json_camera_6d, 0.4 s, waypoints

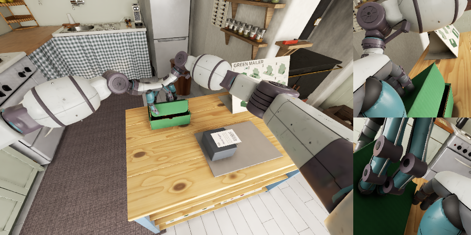R -72 -106 809, -1 75 66, -99 10 -13, 106, tips 21 -5 153, 30 121 155, 5 121 154. L -71 -67 679, 37 67 65, -61 70 -38, 81, tips 23 -6 153, 30 -108 155, 6 -107 154. Base. Head -13 45. Camera 573, 0 -70 -71
{"right": {"position": [-0.072, -0.106, 0.809], "rotation": [0.168, 0.652, -0.739, -0.986, 0.103, -0.133], "gripper": 0.106, "thumb": [0.021, -0.005, 0.153], "index": [0.030, 0.121, 0.155], "middle": [0.005, 0.121, 0.154]}, "left": {"position": [-0.071, -0.067, 0.679], "rotation": [0.707, 0.255, -0.660, -0.605, 0.701, -0.377], "gripper": 0.081, "thumb": [0.023, -0.006, 0.153], "index": [0.030, -0.108, 0.155], "middle": [0.006, -0.107, 0.154]}, "base": [0.000, 0.000, 0.000], "head": [-0.225, 0.790]}

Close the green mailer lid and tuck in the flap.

{"right": {"position": [-0.072, -0.106, 0.809], "rotation": [0.169, 0.651, -0.740, -0.986, 0.105, -0.133], "gripper": 0.105, "thumb": [0.021, -0.005, 0.153], "index": [0.030, 0.121, 0.155], "middle": [0.005, 0.120, 0.154]}, "left": {"position": [-0.069, -0.067, 0.686], "rotation": [0.636, 0.305, -0.709, -0.670, 0.675, -0.310], "gripper": 0.081, "thumb": [0.021, -0.007, 0.153], "index": [0.030, -0.109, 0.155], "middle": [0.006, -0.108, 0.154]}, "base": [0.000, 0.000, 0.000], "head": [-0.229, 0.790]}
